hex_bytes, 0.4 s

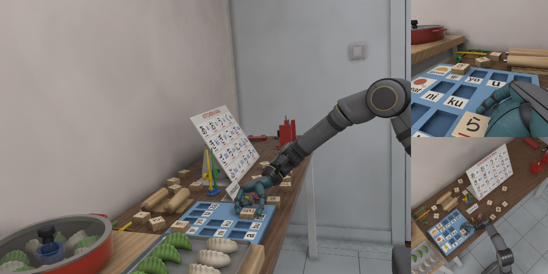R 80 371 861, -27 68 -68, -93 1 37, 30, tips 13 10 105, 13 69 105, 5 37 58. Base. Camera 404, -2 18 98, 99 10 0

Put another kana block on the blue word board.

8927BC5BD7587FF89B84D7FA7B18007FE84B8008007F7815800800800
